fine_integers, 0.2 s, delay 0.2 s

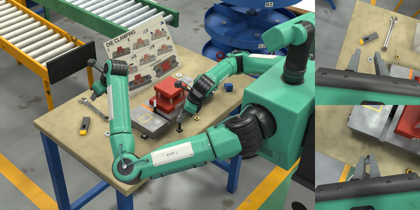R 458 111 100, 38 24 -89, 52 -85 0, 10. L 695 361 245, 57 6 -82, 10 -99 0, 32. Base. Camera -400 1186 1245, 53 -58 -62, -74 -67 -1
45775,11123,10035,-28266,-7997,-6668,1023,69461,36051,24457,-29621,-1544,-9367,3234,0,0,0

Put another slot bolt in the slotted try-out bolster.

47409,928,11584,-27858,-8881,-6562,0,69462,35970,24481,-29615,-1546,-9361,3234,5,-20,-3
